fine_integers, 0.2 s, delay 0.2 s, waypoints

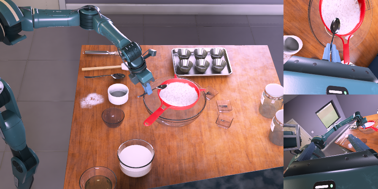R 382 -78 491, -26 96 -7, 91 22 -35, 110. L 569 477 157, 21 24 -95, 96 -24 15, 6. Camera 1490 -530 1442, -50 52 -69, 72 70 1
38203,-7752,49134,-12521,-11356,-7178,11000,56898,47675,15744,-23844,-18959,-4900,600

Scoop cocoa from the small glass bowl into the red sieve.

38244,-7745,49144,-12517,-11358,-7175,11000,59191,50896,16352,-25617,-21360,-5106,0
